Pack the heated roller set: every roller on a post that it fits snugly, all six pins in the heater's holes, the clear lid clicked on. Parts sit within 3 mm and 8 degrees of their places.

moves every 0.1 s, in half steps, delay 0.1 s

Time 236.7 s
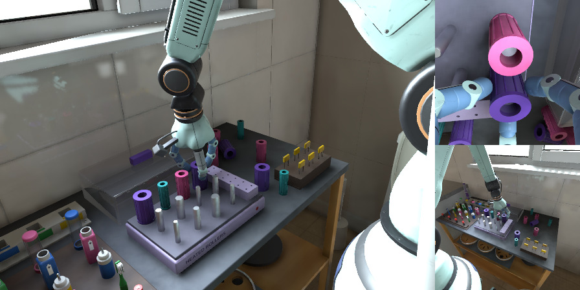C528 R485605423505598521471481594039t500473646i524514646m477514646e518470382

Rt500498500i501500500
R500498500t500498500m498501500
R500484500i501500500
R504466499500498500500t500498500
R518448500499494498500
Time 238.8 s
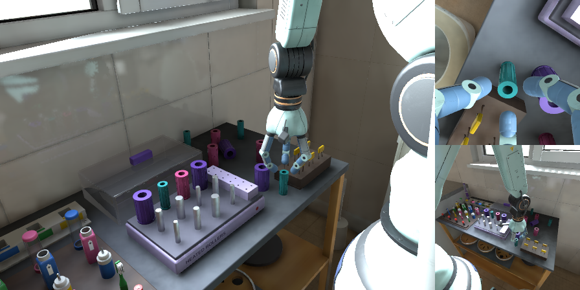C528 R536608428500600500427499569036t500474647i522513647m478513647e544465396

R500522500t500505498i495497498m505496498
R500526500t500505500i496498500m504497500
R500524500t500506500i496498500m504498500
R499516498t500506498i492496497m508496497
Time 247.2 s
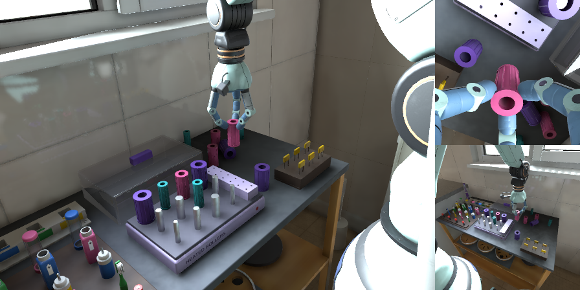C528 R502584436500600501428499569024t500479645i517510644m483509644e537460384

R438502413
R438502413
R436502413
R437502415
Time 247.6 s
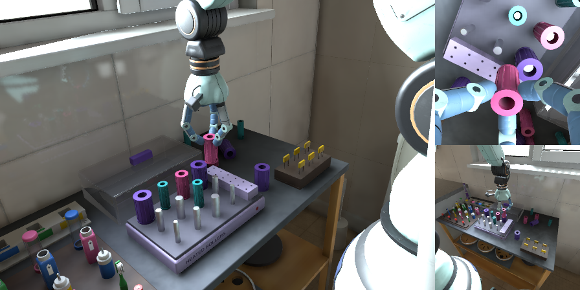C528 R489585417500600501428499569024t500479645i517510644m483509644e532458376

R438500413
R438500413
R438502413
R438502416
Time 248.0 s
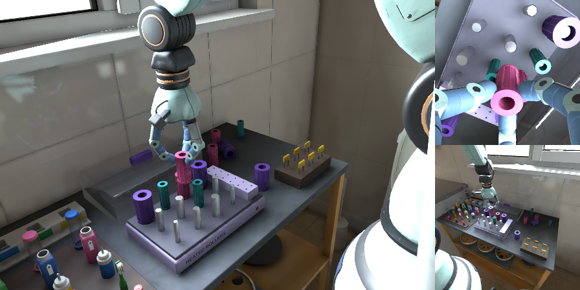C528 R475585397500600501428499569024t500479645i517510644m483509644e526458369

R446504425
R463514450
R482522476
R492518491
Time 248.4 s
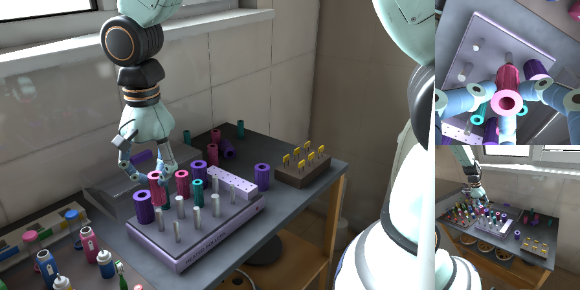C528 R467588386500600501428499569024t500479645i517510644m483509644e521460365

hold
R500502500
hold
hold
hold
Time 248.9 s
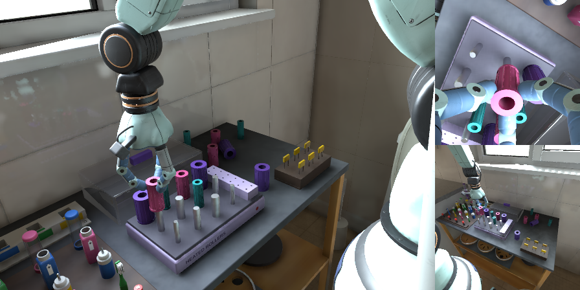C528 R466589385500600501428499569024t500479645i517510644m483509644e520460365

R500506503499500498500
R500514503497500497500
R498518501
R498524501
R500538500
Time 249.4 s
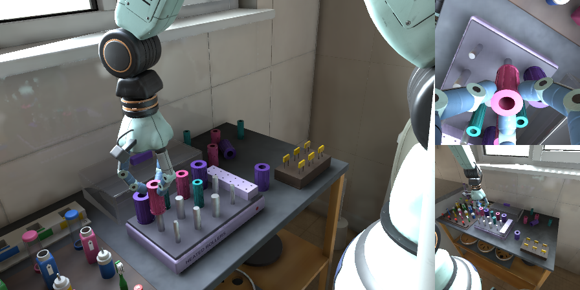C528 R466592385501600499428501569024t500479645i517510644m483509644e517463367

R500550500t500509496i489493494m511494494
R500548500t500503499i496498499m504498499
R500536500t500499500i501501500m499500500
R500518500t500499500m499501500
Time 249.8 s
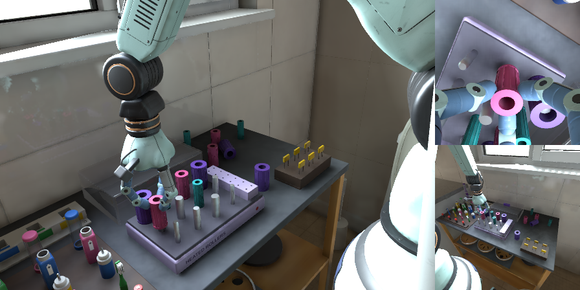C528 R466602385501600499428501569025t500479645i517510645m482510645e512468369

R500506500
hold
hold
R500484500
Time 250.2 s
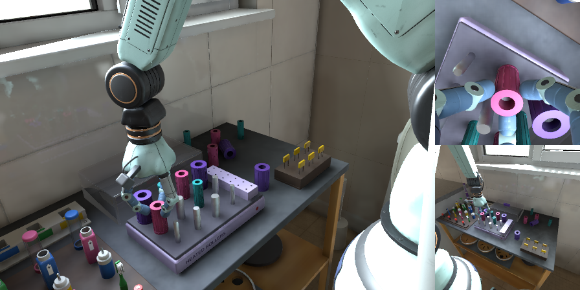C528 R466604385501600499428501569028t500478645i519511645m481511645e511468370

R501466504m501499500
R508454525i499499500
R515456553t500496500i503501500m498501500
R520474580t500497499i502501499m497502500
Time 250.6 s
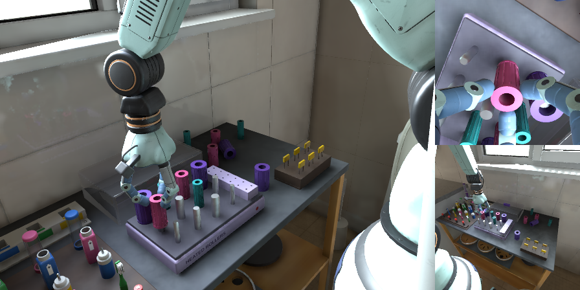C528 R467596389501600500428501569028t500477645i519511645m482510645e517464370

R524496595t500496500i504502500m495503500
R526506600t500497501i504502501m495503501
R526506603t500497502i504502502
R527506602m497502501
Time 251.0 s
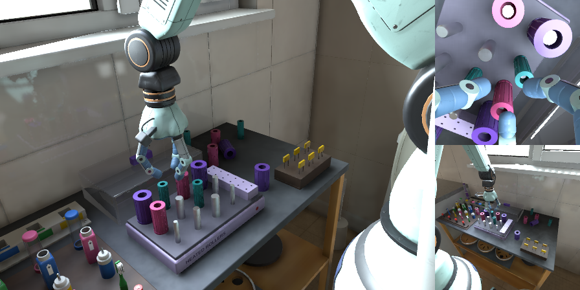C528 R472595410501600499428501569038t500472646i523513645m477513645e520467380

R527506602
R526506600m498501501
R526506603i501501500
R526506600501500502500
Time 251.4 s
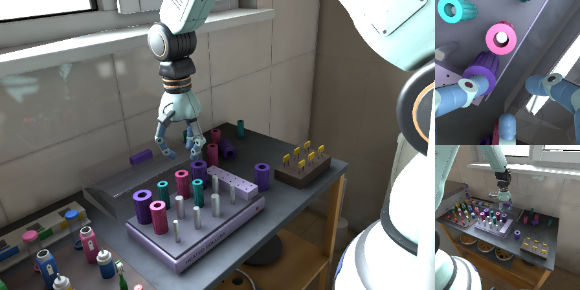C528 R478596433501600499428501569042t500470647i525514646m475514646e522473390

R527506602
R526504603503500500500
R526506600
R526506600
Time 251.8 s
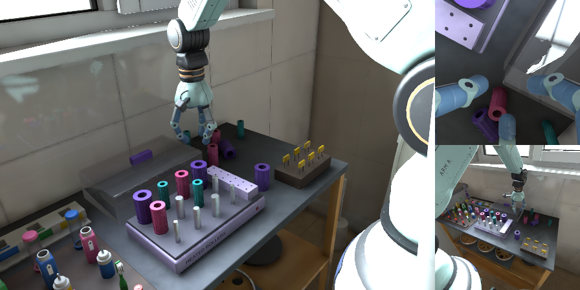C528 R484597455500600499428501569044t500470647i526515646m474515647e524481401

R526506603
R526506603501500502500
R525508599
R524522589
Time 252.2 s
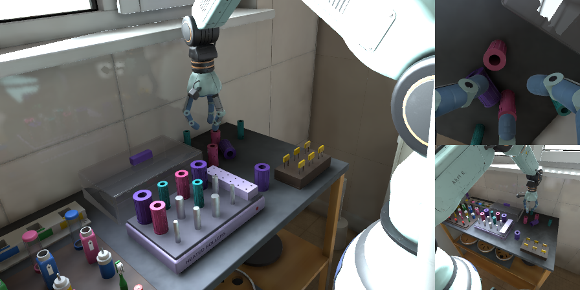C528 R490598477500600499427500569044t500470647i526515646m474515647e527495413

R519538573
R511544545503500500500
R503538516
R500522503
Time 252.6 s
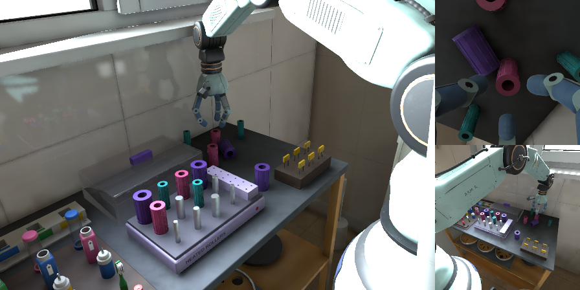C528 R493606491500600500427500569044t500470647i526515646m474515647e528508420

hold
hold
hold
R500510500t500503499i498498499m503498499
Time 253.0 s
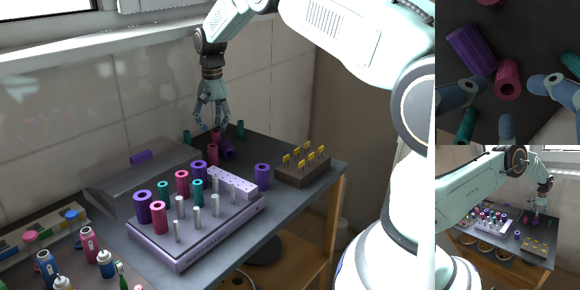C528 R493608491500600500427500569044t500470647i526515646m474515647e528508420

R500522500t500507498i493496498m508496498
R500526500t500511500i492495500m509495500
R500526500t500507501m506497501
R500516500t500504499i495497499m506497498
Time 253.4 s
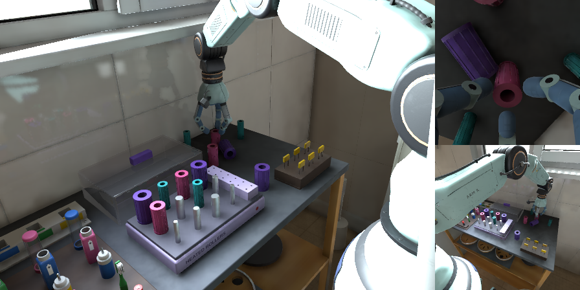C528 R493612491500600501427500569029t500479646i520511646m481511646e527511420

Rt500510495i487493494m514492493
Rt500514492i482490489m519489488
Ri482490490m517490490
R500496500t500513494i483491491
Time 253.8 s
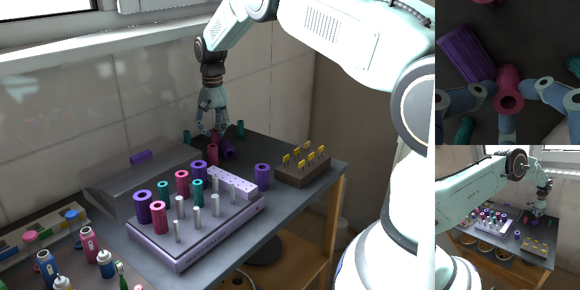C528 R493614491500600501427500569023t500481645i518510645m483510645e527511420

R500482500
R502464499
R502438493
R500418484
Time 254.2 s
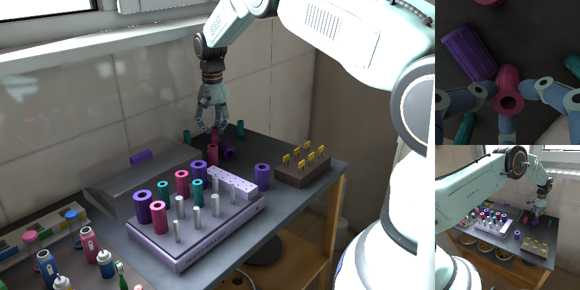C528 R493608490500600501427499569023t500481645i518510645m483509645e528506419

R499408467
R501414448
R500432428
R500454412
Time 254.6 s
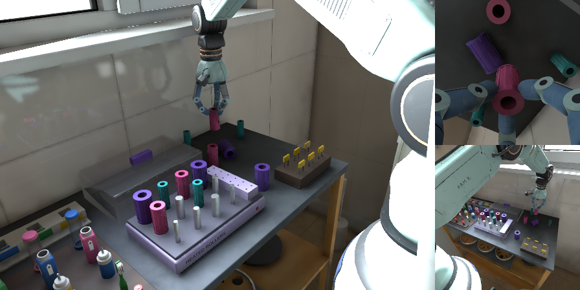C528 R493590482500600501428499569023t500481645i518510645m483509645e530487410

R499474399
R500488396
R501496398
R500500396
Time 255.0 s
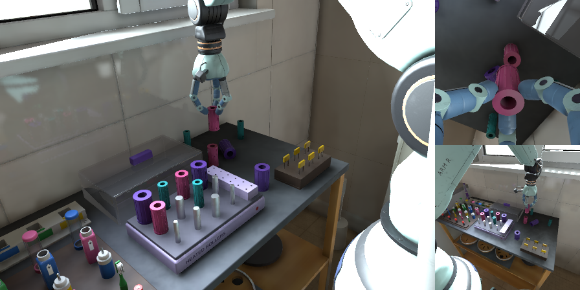C528 R493585460500600501427499569023t500481645i518510645m483509645e531471396

R501502395
R501502395
R501502398
R500502396
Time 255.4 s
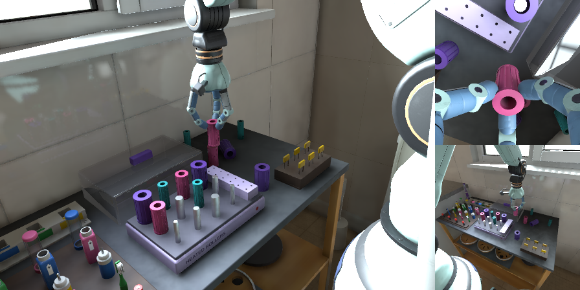C528 R494585437500600501427499569023t500481645i518510645m483509645e533462384

R499502399
R500504412
R500514440
R500522472
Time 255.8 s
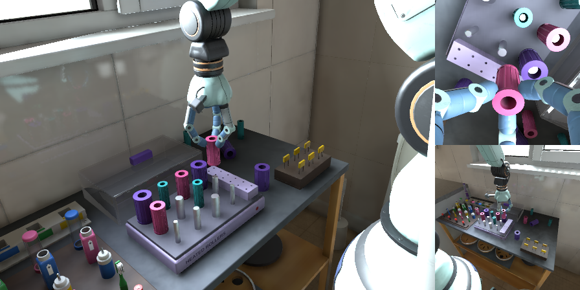C528 R494586417500600501427499569023t500481645i518510645m483509645e534457376

R501518492
R500508497
hold
hold
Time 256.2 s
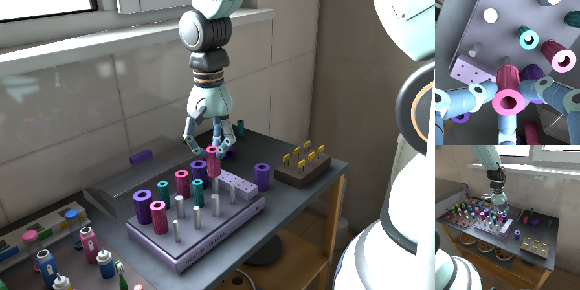C528 R494589414500600501427499569023t500481645i518510645m483509645e533458376

hold
R501506502498500501500
R501514502
R501520502
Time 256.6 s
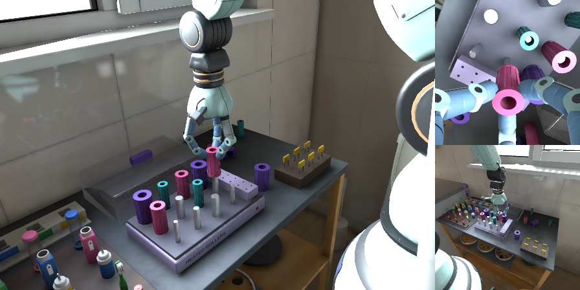C528 R494590414499600500428499569023t500481645i518510645m483509645e532458377

R500526500
R500538500i483490491
R500550500t500509496i487492494m513493494
R500546500t500503499i496497498m504497498
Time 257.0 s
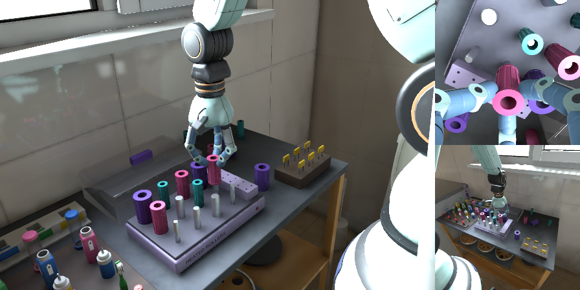C528 R494597415499600500427500569023t500481645i518510645m483509645e528463382

R500534500t500499500i501501500m499500500
R500516500t500497500i502502500m498501500
hold
hold
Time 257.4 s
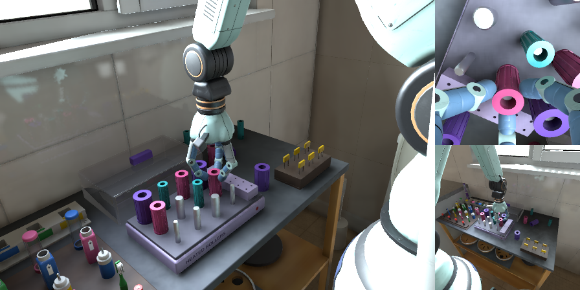C528 R494603415499600500427500569028t500478646i520511645m481510645e526465384

hold
R500484500i499500500
R504468502
R521460513t500499500i500499500m499501500
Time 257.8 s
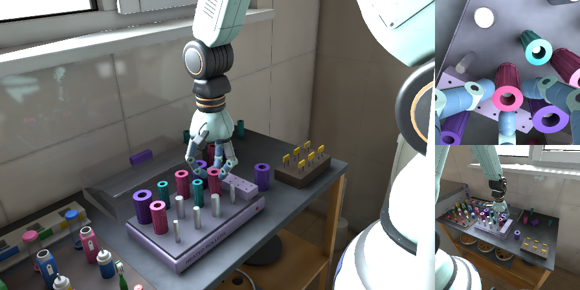C528 R494600415499600500427499569029t500477645i520512645m481511645e528463382

R541462528t500493501i506503501m493504501
R561482545t500490501i509505501m491506501
R573504554t500491501m492505501
R581516557m495503500
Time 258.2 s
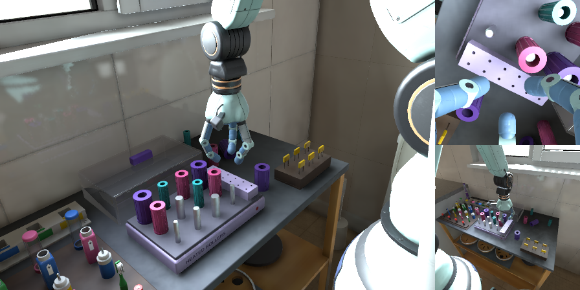C528 R507596423499600500427499569046t500469646i527515646m473515646e535461384

R580518556502500499500i503502500
R569532549t500499500
R555546538t500499500m499501500
R529546523
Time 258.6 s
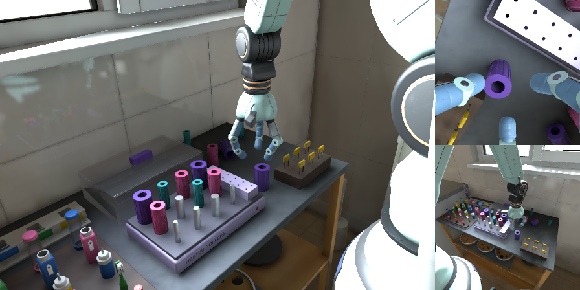C528 R522603434499600500427499569051t500467647i529517646m471517646e540465393

R509536508
R503520500
hold
hold
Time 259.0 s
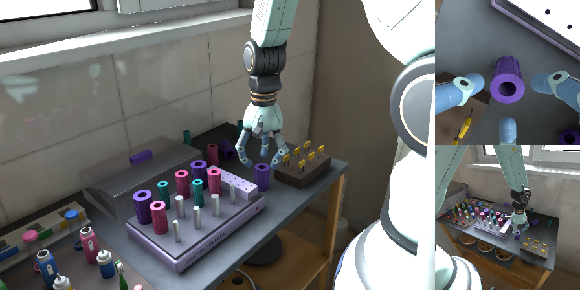C528 R523608435499600500427499569052t500466647i530517646m471517646e539468397

R499500498
hold
hold
R500512500t500503500i497499500m502498500
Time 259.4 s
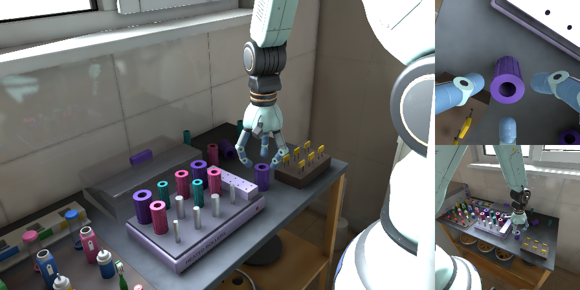C528 R523608435500600500427499569052t500466647i530517646m471517646e539468397

R500522500t500507498i492495498m508495498
R500526500t500510500i492495500m508495500
R500524500t500503499i497498499m503498499
R500514500t500508498i491495497m509495497
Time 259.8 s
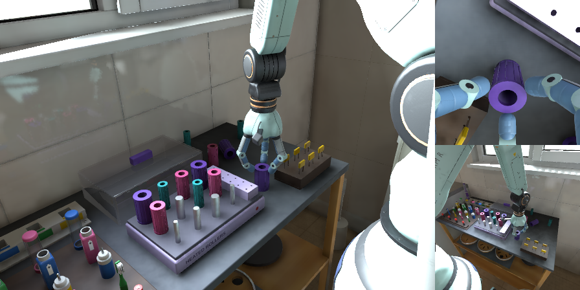C528 R523613435500600500427499569036t500474646i523513646m477513646e537471400

R500506500t500504501i497499501m503499501
Rt500498501i502501501m498501501
Rt500503499i495497498m505497498
R500498500t500509495i486492493m514492493
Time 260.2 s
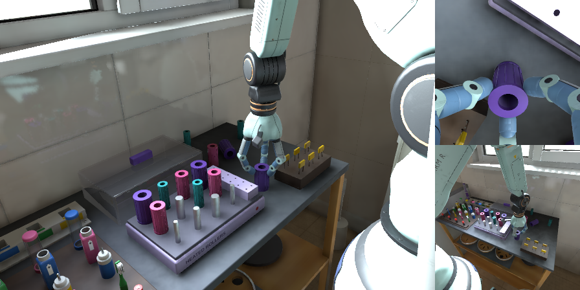C528 R523613435500600500427499569035t500474646i522513646m478513646e537472400

R500484500t500514494i482489491m518489491
R499466498i483491492m517491492
R496440495m516491492
R490418491
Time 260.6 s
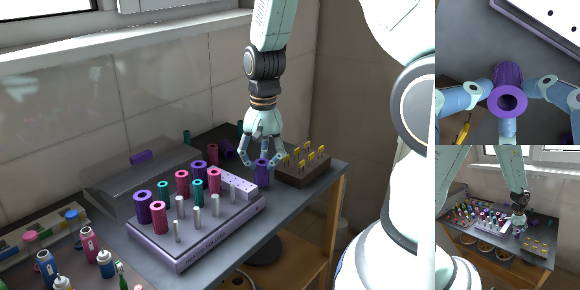C528 R523606435499600501427499569031t500476645i521511645m480512645e539467396

R476412481
R463418471
R447434458
R435452447
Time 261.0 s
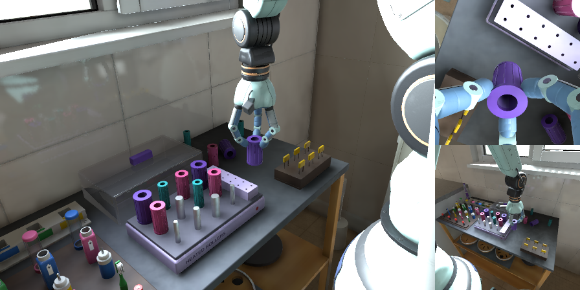C528 R515588428499600501427499569031t500476645i521511645m480512645e541457381

R429472439
R425486438
R424498436
R422502437
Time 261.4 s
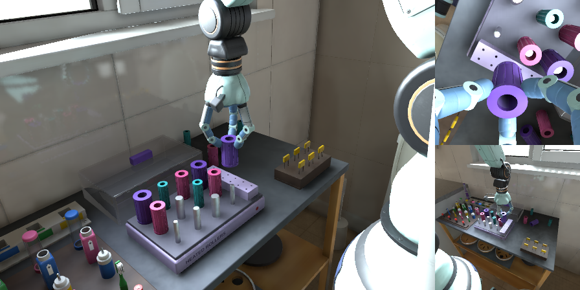C528 R499584415500600501427499569031t500476645i521511645m480512645e537455374

R421502436
R422502435
R426504439
R433506444
